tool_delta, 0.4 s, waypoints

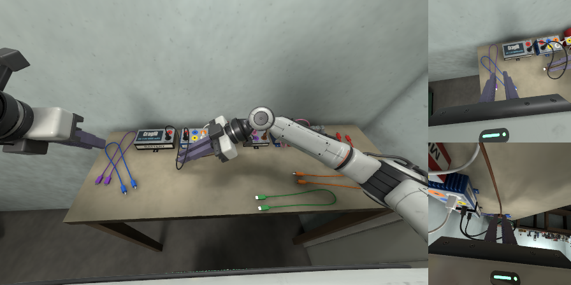R -98 402 281, -86 50 -12, 14 0 -99, 12. L -304 302 252, -2 88 47, 100 1 4, 21. Base. Head -2 50. Camera 1339, 0 76 65, 100 0 0

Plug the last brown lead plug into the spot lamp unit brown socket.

R483500490500500500488 B500500500
